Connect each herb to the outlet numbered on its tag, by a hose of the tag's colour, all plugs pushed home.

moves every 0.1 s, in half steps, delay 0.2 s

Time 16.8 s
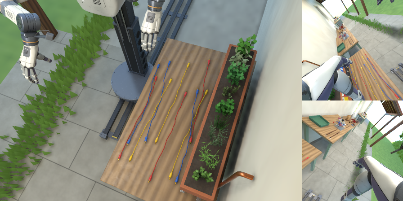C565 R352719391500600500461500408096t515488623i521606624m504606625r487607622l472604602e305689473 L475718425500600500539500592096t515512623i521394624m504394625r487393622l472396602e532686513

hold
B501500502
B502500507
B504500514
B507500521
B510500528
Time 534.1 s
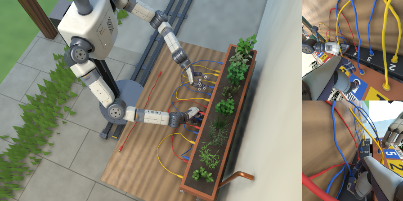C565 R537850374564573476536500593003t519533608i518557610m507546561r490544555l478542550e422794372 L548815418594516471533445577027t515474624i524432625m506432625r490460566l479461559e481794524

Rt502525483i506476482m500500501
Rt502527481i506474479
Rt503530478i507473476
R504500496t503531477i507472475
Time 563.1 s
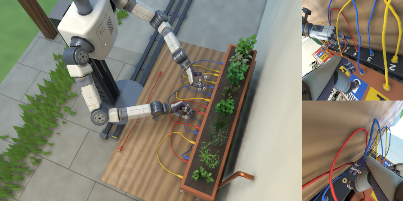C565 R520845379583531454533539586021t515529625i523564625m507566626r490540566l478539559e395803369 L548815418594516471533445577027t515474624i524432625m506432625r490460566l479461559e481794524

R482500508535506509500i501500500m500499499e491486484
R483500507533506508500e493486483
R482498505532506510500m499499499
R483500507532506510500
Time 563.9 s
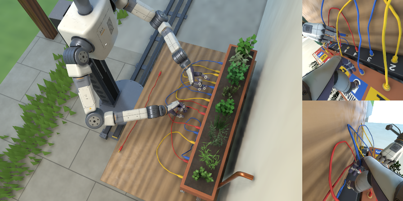C565 R512845383573560469538501592020t515529625i524564626m506564625r490540566l478539559e390798362 L548816418594516471533445577027t515474624i524432625m506432625r490460566l479461559e481794524

hold
Rm501501501
hold
Ri500501501
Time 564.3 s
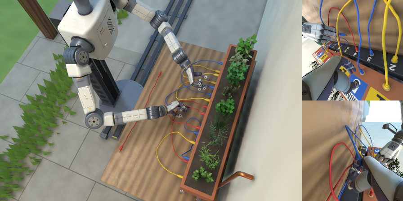C565 R512845383573561470539499592020t515529625i523564625m506564625r490540566l478539559e390798362 L548816418594516471533445577027t515474624i524432625m506432625r490460566l479461559e481794524

hold
hold
hold
Ri501500500m500500499
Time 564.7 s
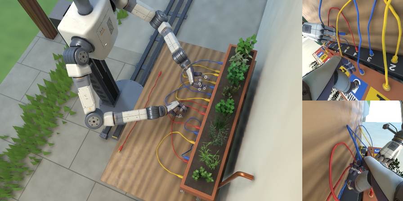C565 R512845383573561470539499592020t515529625i523565626m507565626r490540566l478539559e390798362 L548816418594516471533445577027t515474624i524432625m506432625r490460566l479461559e481794524

hold
hold
hold
hold
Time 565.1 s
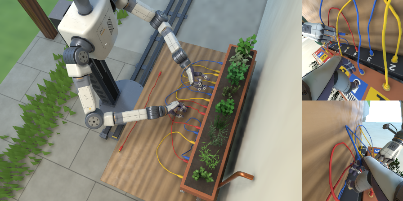C565 R512845383573561470539499592020t515529625i524565626m507564625r490540566l478539559e390798362 L548816418594516471533445577027t515474624i524432625m506432625r490460566l479461559e481794524

R499504499502504504500
R499508499503510508500i499500500m499500501
R498510496505514512500
R500510494506516514500
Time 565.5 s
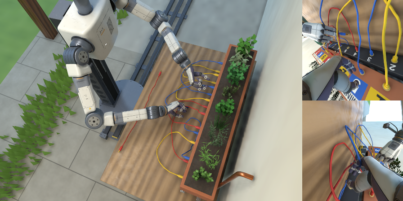C565 R512846382571563469540500591020t515529625i524565626m507564625r490540566l478539559e390798362 L548816418594516471533445577027t515474624i524432625m506432625r490460566l479461559e481794524

R500510494508514512500i500499500
R500508494505512510500
Rm501501500
R499502499500502503500
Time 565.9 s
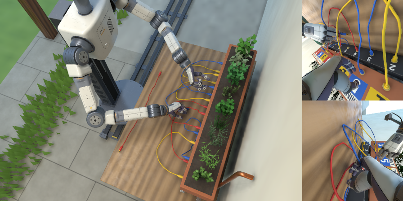C565 R511849381562570465550499587020t515529625i523564626m506564626r490540566l478539559e391801365 L548816418594516471533445577027t515474624i524432625m506432625r490460566l479461559e481794524

hold
R500500500
hold
hold
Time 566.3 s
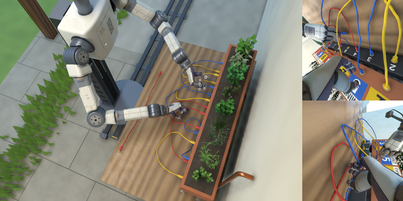C565 R511849381560572464551500586020t515529625i524564626m506564626r490540566l478539559e392802366 L548816418594516471533445577027t515474624i524432625m506432625r490460566l479461559e481794524

hold
R500498503i500501500
hold
Rm500500499
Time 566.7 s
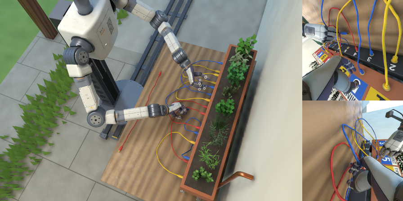C565 R511849381560572464551500586020t515529625i524564626m506564626r490540566l478539559e392802366 L548816418594516471533445577027t515474624i524432625m506432625r490460566l479461559e481794524

hold
hold
hold
Rt503501500i501503500m500500501
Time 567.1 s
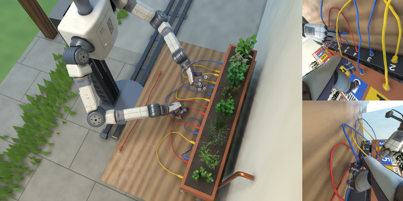C565 R511849381560572464551500586020t515529625i524565626m506564625r490540566l478539559e392802366 L548816418594516471533445577027t515474624i524432625m506432625r490460566l479461559e481794524

Rt525512497i502522501m500512504r500499504l500500501
Rt545530486i503550493m500537505r499504529l500498511
Rt546547470i502563481m499565493r494542553l494518538
Rt523556458i501552475m498571475r489595533l483560539
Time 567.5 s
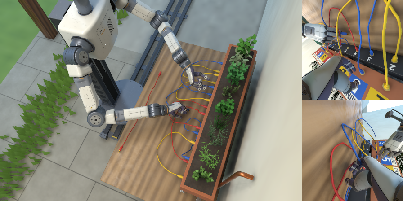C565 R511849381560572464551500586025t531535624i525577627m506572628r491539569l478539560e392802366 L548816418594516471533445577027t515474624i524432625m506432625r490460566l479461559e481794524

Rt497549460i500532477r490593505l478581512
R498502520t488537470i499517485m498523481r499557483l486563488
Rt493518483i498501499m498502498r503516489l496522489
Rt494503497i494478518m498480514r503501499l501503498
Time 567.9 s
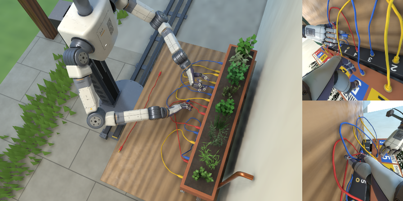C565 R511849377560571464550501586037t564593585i526641600m506649607r480636606l459614593e392800364 L548816416594517471533445577027t515474624i524432625m506432625r490460566l479461559e481794524

Rt492486505i491445529m499434518r503460516l502486509
Rt483473506i492422521m500405486r506416500l510445509
Rt473462498i497432507m502423457r507412465l517425481
Rt473463492i499460498m502462456r504448449l515443460
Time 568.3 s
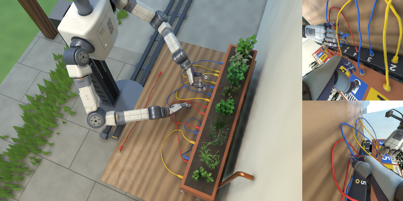C565 R511849380560572465550500587000t550583590i518590628m504581623r486593620l463596602e392801365 L548816417594516472533445577027t515474624i524432625m506432625r490460566l479461559e481794524

Rt476472491m501489474r502484463l510478462
Rt486485494i499496499m501496487r501498486l503498483
Rt495497497i500496499m501498487r500499495l501500495
Rt498497498i500498499m501500488l500500498
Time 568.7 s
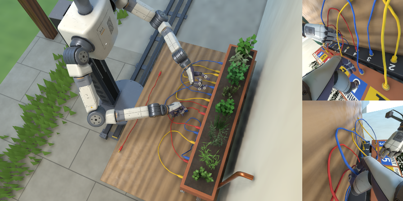C565 R511849381560572464551500586000t523546582i518547624m506544582r490540569l477539563e392802366 L548816418594516472533445577027t515474624i524432625m506432625r490460566l479461559e481794524

Rt498498499i499501500m500501489
Ri500501500m500501491
hold
Ri499503501
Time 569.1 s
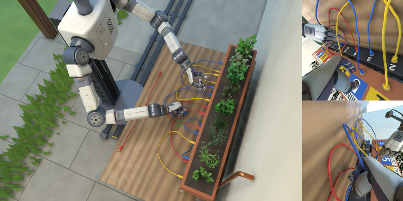C565 R511849381560572464551500586000t520543580i518543623m506544573r490540566l477539560e392802366 L548815418594516471533445577027t515474624i524432625m506432625r490460566l479461559e481794524

Rm500500495
Rt500500499i499504501
hold
Ri499505502
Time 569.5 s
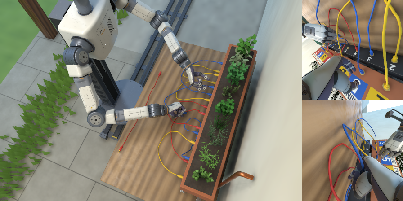C565 R511849381560572464551500586000t520543580i518543623m506544573r490540566l477539560e392802366 L548816418594516471533445577027t515474624i524432625m506432625r490460566l479461559e481794524

Ri499506502
R500502500t500501499m500500496
R500504500i498507502
R500508500
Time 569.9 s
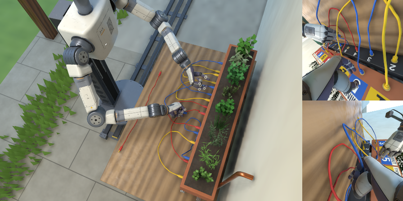C565 R511849381560572464551500586000t521544580i518544623m506545573r490540566l477539560e392802366 L548816418594516471533445577027t515474624i524432625m506432625r490460566l479461559e481794524

R500510500i498507502
R500510500i498507502m501499497
R500506500i498508502
hold
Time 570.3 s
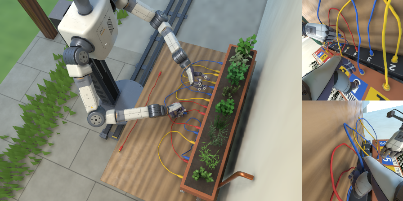C565 R511851381560572464551500586000t521544580i518545624m506545573r490540566l477539560e392802366 L548816418594516471533445577027t515474624i524432625m506432625r490460566l479461559e481794524

Ri498508502m500498497
Ri498509503
Rm500498498
Rt500500501i500502500m500499501
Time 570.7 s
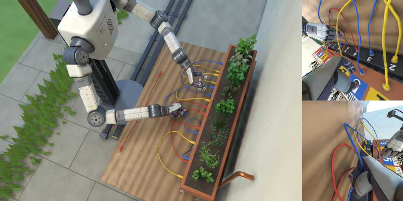C565 R511851381560572464551500586000t521544580i517547624m506545573r490540566l477539560e392802367 L548816418594516471533445577027t515474624i524432625m506432625r490460566l479461559e481794524

Rt500500508i499509502
Rt498492529i498528504
Rt495468543i497547502l501500500
Rt494449534i498551498m500499499
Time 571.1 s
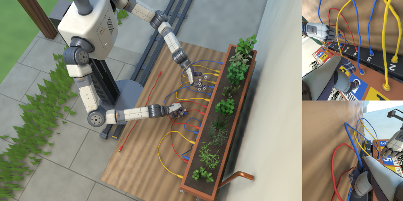C565 R511851381560572464551500586000t521544590i517553626m506545575r490540566l477539560e392802367 L548816418594516471533445577027t515474624i524432625m506432625r490460566l479461559e481794524

Rt496454515i500535495
Rt498472501
Rt500489498i501509497
Rt500496499i500506498
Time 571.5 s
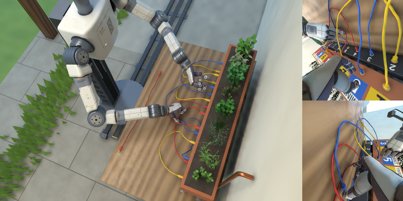C565 R511851381560572464551500586067t515492624i515603625m506544574r490540566l478538560e392802367 L548816418594516471533445577027t515474624i524432625m506432625r490460566l479461559e481794524

hold
hold
hold
hold
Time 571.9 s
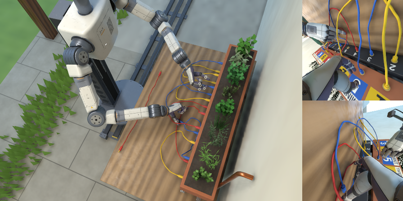C565 R511851381560572464551500586073t515488623i515607623m506544574r490540566l478538560e392802367 L548816418594516471533445577027t515474624i524432625m506432625r490460566l479461559e481794524

Rt500511501i500489502
R499498501t500513501i500487502
R499494501t500514501i500488501
R500492500i500492499
